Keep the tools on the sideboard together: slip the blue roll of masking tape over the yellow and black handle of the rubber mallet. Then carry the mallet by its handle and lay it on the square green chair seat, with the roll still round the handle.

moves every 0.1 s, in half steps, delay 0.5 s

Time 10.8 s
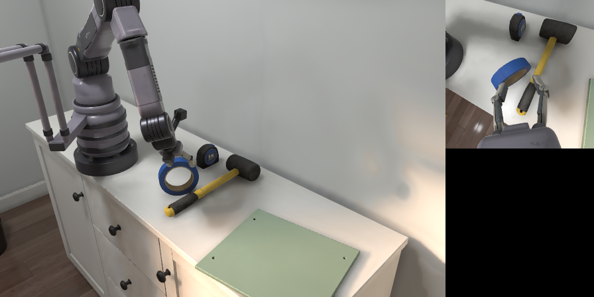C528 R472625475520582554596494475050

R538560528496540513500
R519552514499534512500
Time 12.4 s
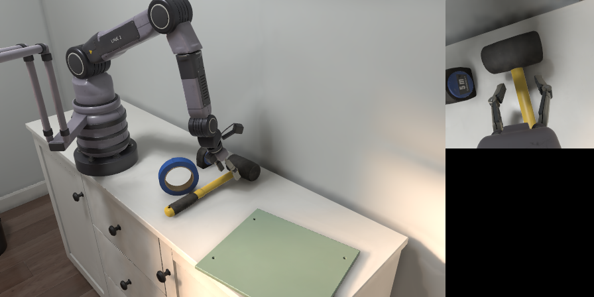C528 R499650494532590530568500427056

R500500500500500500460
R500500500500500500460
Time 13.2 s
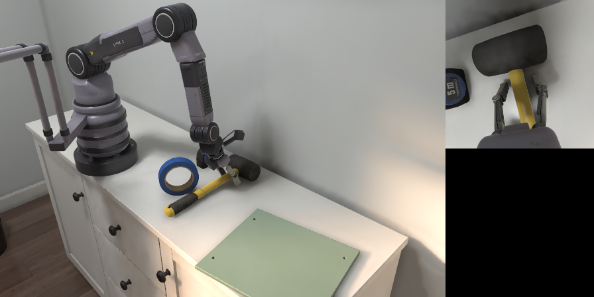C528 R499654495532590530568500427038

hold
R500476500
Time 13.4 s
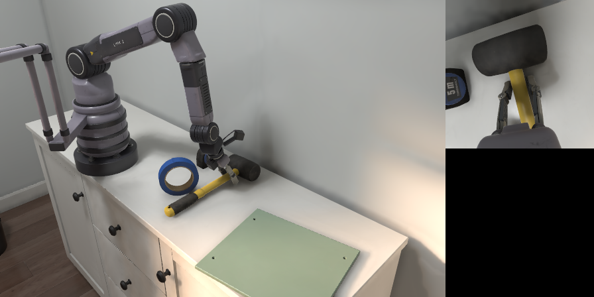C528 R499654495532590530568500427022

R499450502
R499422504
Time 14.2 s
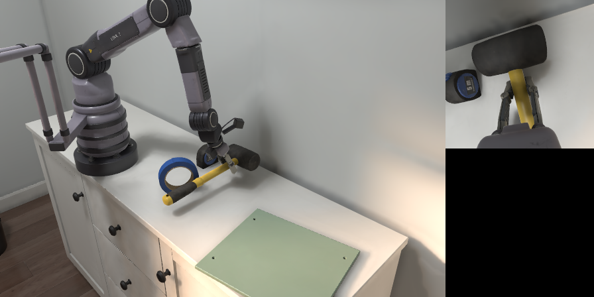C528 R499643496532590530568500427022

R455428560500476500500
R448446570500470500500
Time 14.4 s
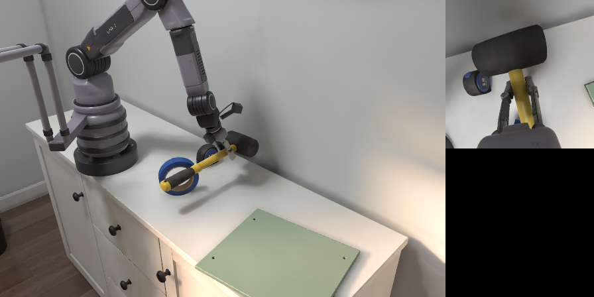C528 R497629498531590531571500429022

R445466576500468500500
R439488580500466500500
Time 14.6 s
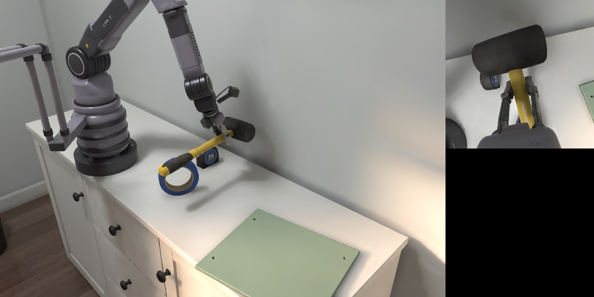C528 R495621501529590532574500433021

R439508582500466500500
R439526580499466502500
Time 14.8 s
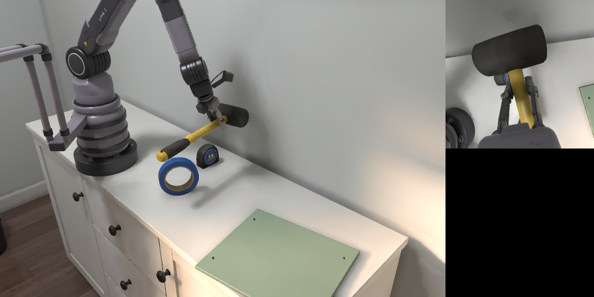C528 R489611508526590534581499441022

R443540575498468501500
R446554570500468500500
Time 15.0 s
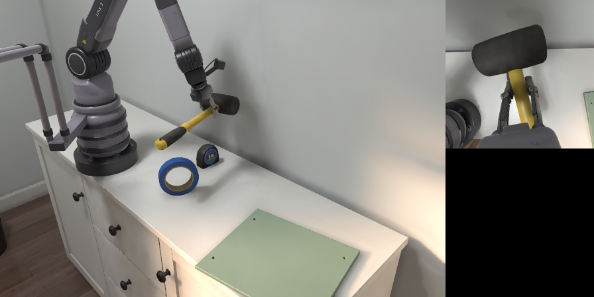C528 R483608516521591537587499451022

R452566565500470500500
R457576556500472500500
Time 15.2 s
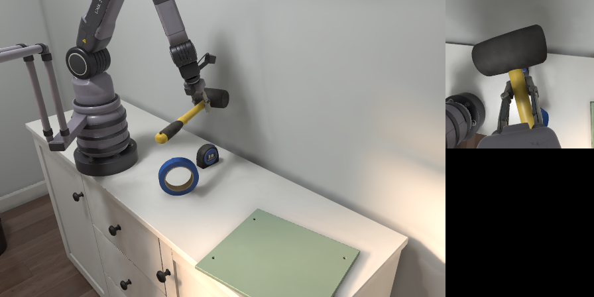C528 R477609525516591539593499463022

R463580548500474500500
R470584537500478500500
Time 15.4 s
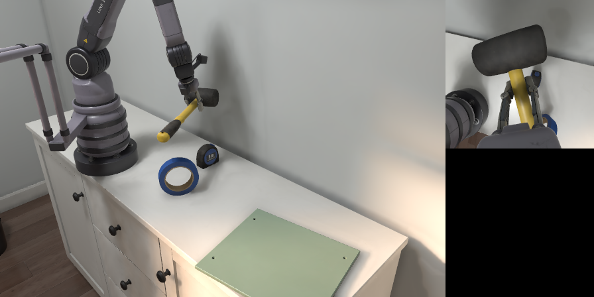C528 R472611531512591539596500471022

R478582527500482500500
R485570514500486500500
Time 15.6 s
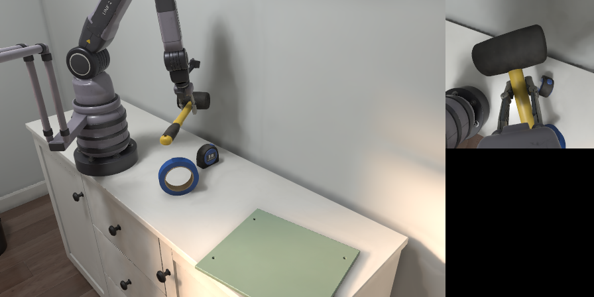C528 R466620540506591540599500485022

R494554507501490498500
R498528501501494498500
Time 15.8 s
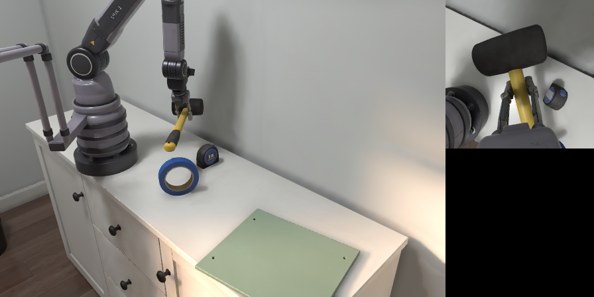C528 R463626544503591540600500492022

R500508500
R500498500500500500500
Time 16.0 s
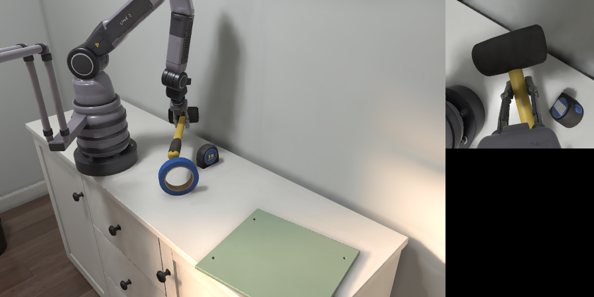C528 R459638549499592540600500501022

hold
R499496496
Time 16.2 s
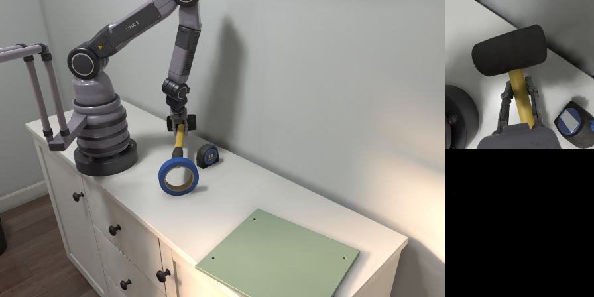C528 R459643549498592540600500505022

R502496473
R501498448
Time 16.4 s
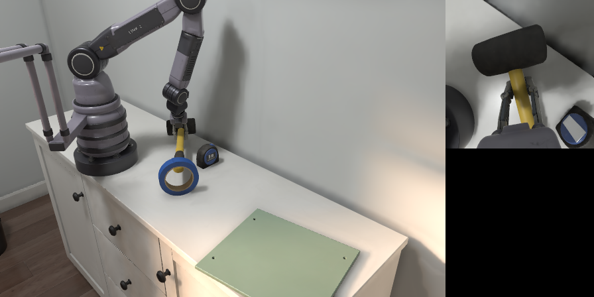C528 R459646550498592540600500506022

R494498427502496501500
R485498416500490500500
R482498411500484500500
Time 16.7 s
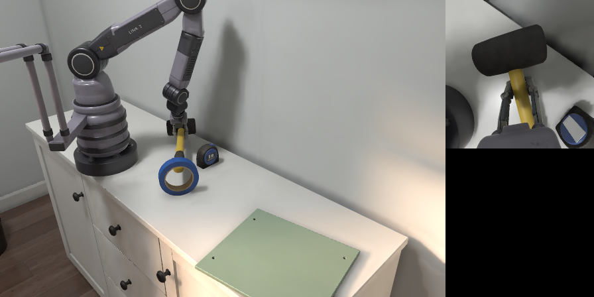C528 R459645549498592540600500506022

R483498414500482500500
R488498419500484500500
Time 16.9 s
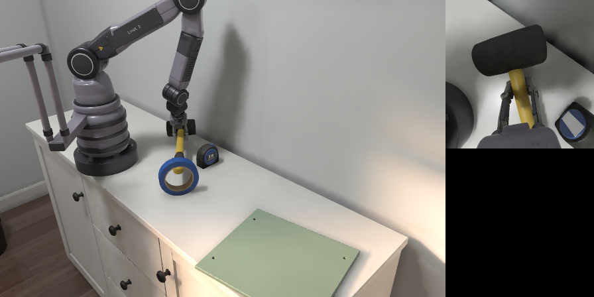C528 R459645546498592540600500506022

R494498427500486500500
R499500437499490502500
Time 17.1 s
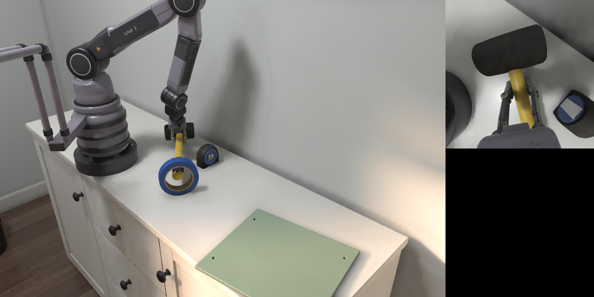C528 R458645538497591540600500509022

R504502443499494502500
R508510452500496500500
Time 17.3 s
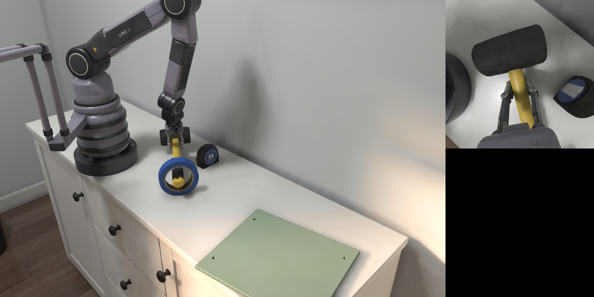C528 R455645526494591540599500517022

R509520461
R507526475
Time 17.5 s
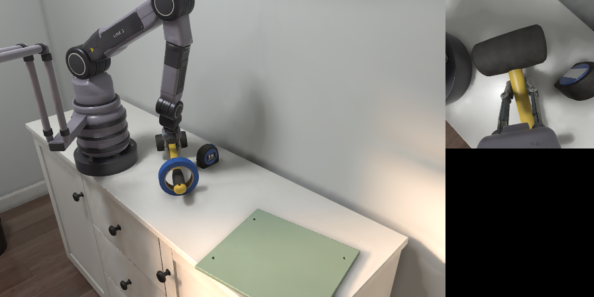C528 R455645519492591540598499522022

R504526487
R502522494
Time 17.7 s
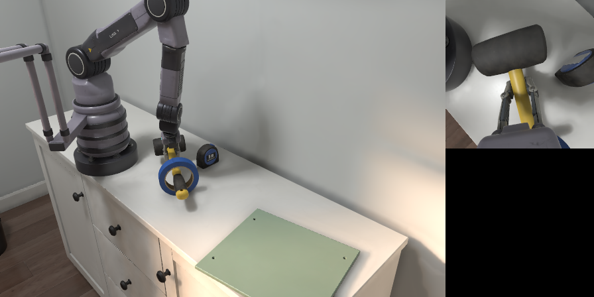C528 R455646512490591539597500524022

R501518498500500500534
R500510500
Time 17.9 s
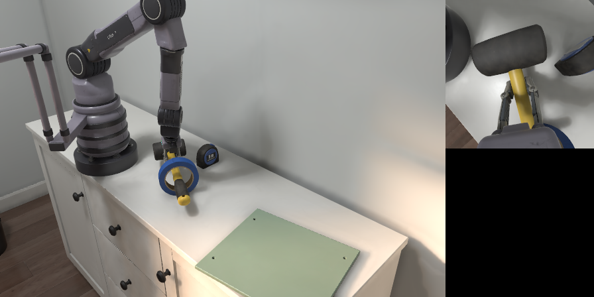C528 R456647509490591539597500525022

hold
R500502500
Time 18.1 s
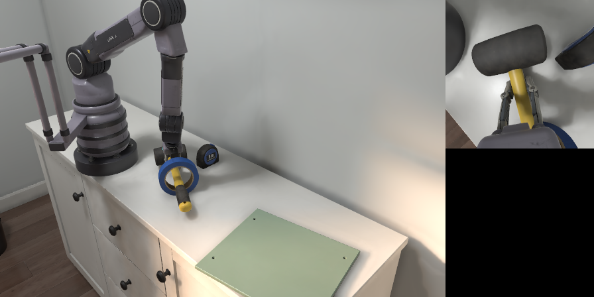C528 R456651506490591539597500526022

hold
hold
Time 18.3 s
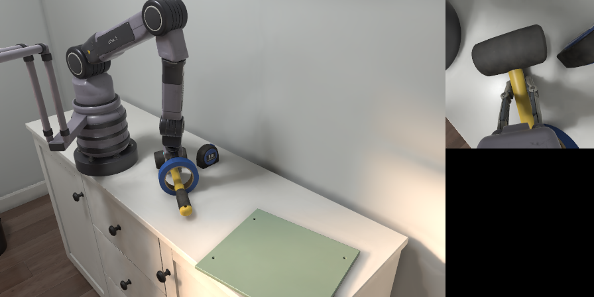C528 R456653506490592539597500525022

hold
hold
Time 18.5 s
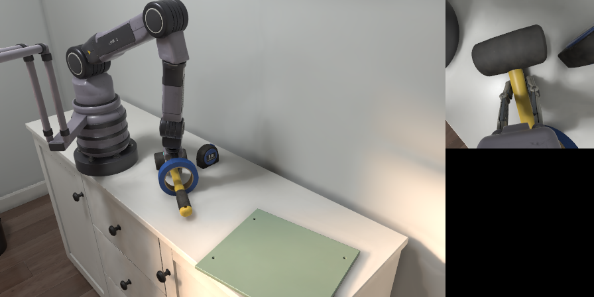C528 R456653506490592539597500526029

hold
hold
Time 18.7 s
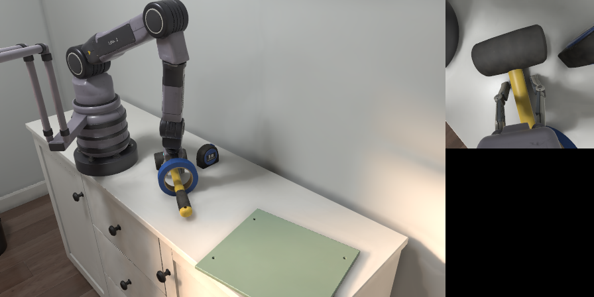C528 R456654506490591539597500526049

R500466500
R501432498501502498503
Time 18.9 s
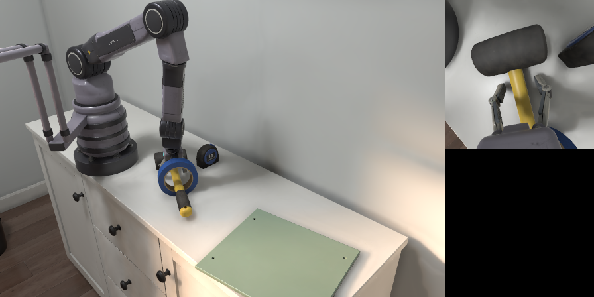C528 R456654506490591539597500526056

R503408490510508495500
R508402481519514491500
R512402460524516488500
R518414439525516486500
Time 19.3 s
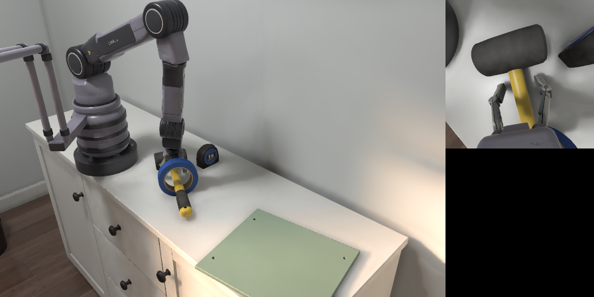C528 R456653506490591539597500526056

R524436417524512488500
R525460405523508494500
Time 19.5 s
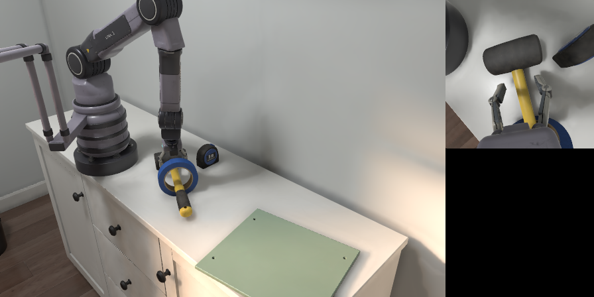C528 R457642505493591542597497523059

R528488398525500501500
R525516401525492507500
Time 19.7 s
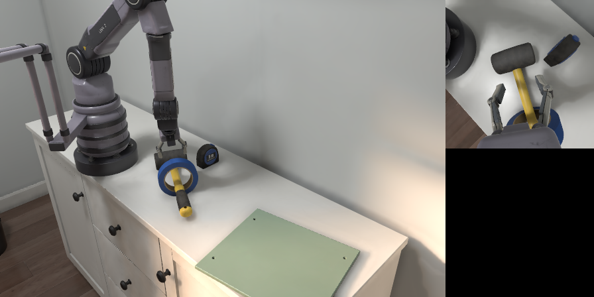C528 R457634503497588547598493518059

R521550414527484514500
R515572434529478521500
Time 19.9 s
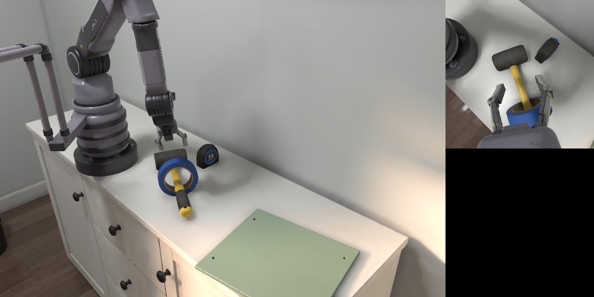C528 R460624494506582556598486511059

R508574465528478525500
R502562492520482523500
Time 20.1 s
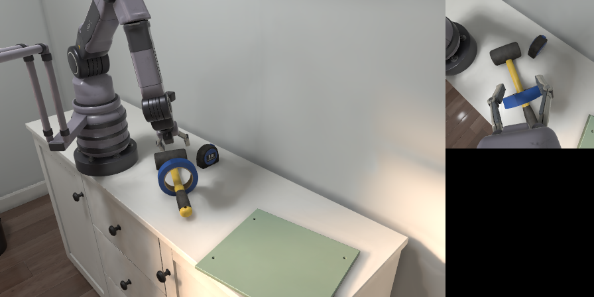C528 R463622483506577563598485509059

R499538502511488514500
hold
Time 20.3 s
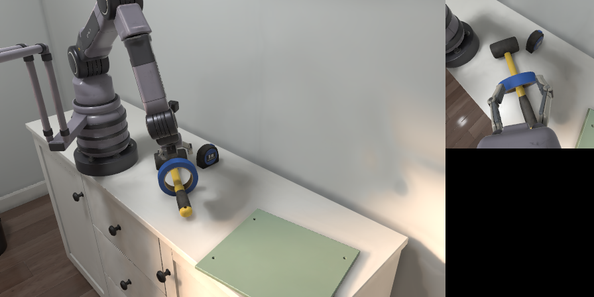C528 R465626473499571571598488513059

hold
hold
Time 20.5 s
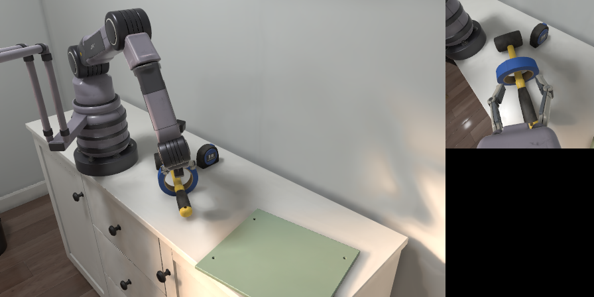C528 R466632469490564576598494519059

R501526504
R500552508
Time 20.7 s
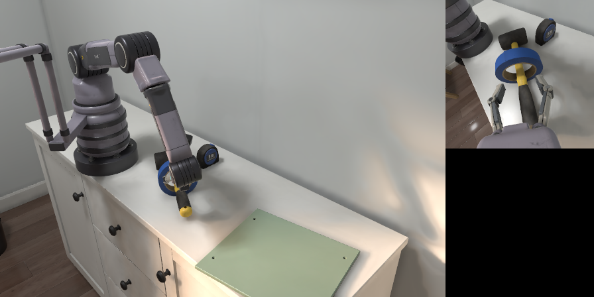C528 R466639469479557579597500525059

R499558512
R497552516
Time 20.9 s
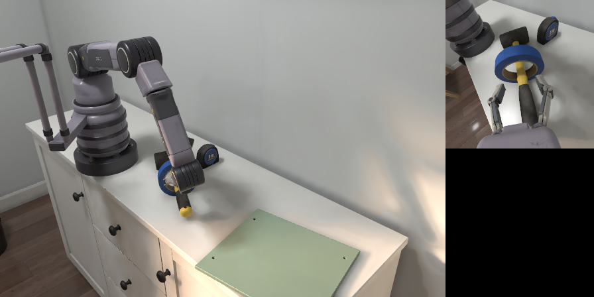C528 R466639469479557579597500526059

R496540513
R497530512
R498516506
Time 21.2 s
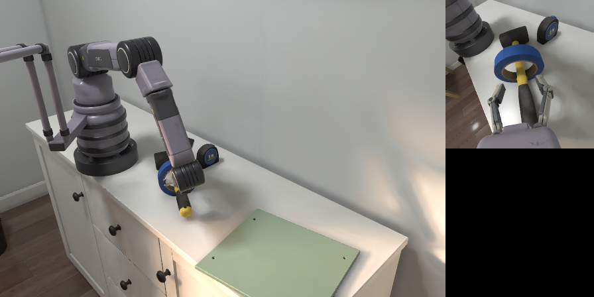C528 R466642469479557579597500525059

hold
hold
